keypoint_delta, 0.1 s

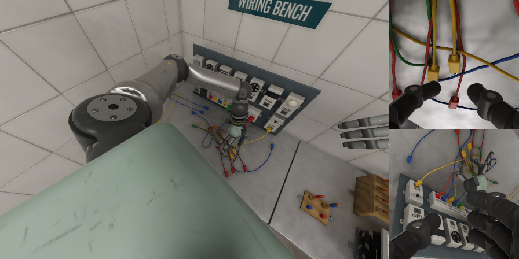R 391 272 161, -25 89 37, -96 -18 -20, 27, tips 0 -23 145, 23 21 146, 0 21 146, -23 21 146. L 228 654 317, 11 93 -36, 93 3 36, 27, tips 0 23 144, 23 -103 129, 0 -22 147, -23 -101 131. Base. Camera 1570, 0 84 54, 100 0 0

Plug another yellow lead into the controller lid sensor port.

R500500500496500500505501501t500500500i500500500m500500500r500500500 L500517496492501498504501504t500495499i500502501m500509497r500499499 B500500500
